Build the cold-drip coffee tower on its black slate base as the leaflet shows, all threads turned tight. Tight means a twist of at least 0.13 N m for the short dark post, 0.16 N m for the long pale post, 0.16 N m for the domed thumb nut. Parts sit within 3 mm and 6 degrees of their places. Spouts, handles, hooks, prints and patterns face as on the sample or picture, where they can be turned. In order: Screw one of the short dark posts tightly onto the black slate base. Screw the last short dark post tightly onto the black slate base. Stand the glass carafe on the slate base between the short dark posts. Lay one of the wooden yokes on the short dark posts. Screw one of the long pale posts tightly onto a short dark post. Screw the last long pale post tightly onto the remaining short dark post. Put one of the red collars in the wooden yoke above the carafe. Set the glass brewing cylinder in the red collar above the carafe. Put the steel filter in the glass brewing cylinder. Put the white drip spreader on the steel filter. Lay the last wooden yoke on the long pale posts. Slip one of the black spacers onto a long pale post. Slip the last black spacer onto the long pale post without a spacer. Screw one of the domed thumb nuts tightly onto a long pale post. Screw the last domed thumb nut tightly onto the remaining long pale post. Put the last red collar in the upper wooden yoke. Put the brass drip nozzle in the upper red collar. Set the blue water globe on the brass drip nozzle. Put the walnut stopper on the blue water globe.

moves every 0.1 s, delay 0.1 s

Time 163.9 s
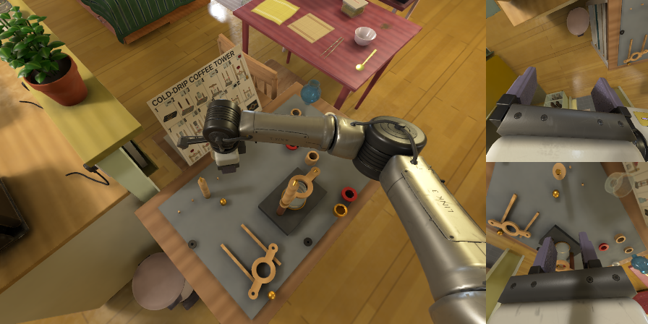C563 R489645324501600500484501599040e571596309 L371565245500600500597500526094e370529164 E485563

R457529493500501501500
R465523493500501501500
R475516495
R484511496
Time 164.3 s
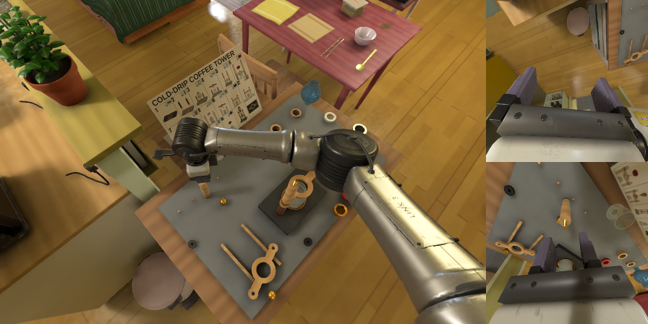C563 R471656322500600499486501599040e553602306 L371565245500600500597500526094e370529164 E485563

R492506498
hold
hold
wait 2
Re500490504
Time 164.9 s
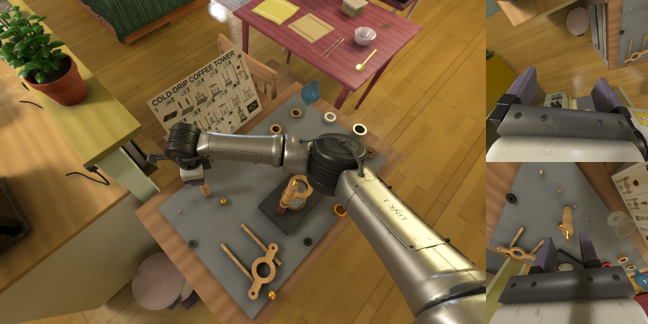C563 R468658321500600500486500599040e548603304 L371565245500600500597500526094e370529164 E485563

Re499479509
Re498472511
Re496471510
Re494470509
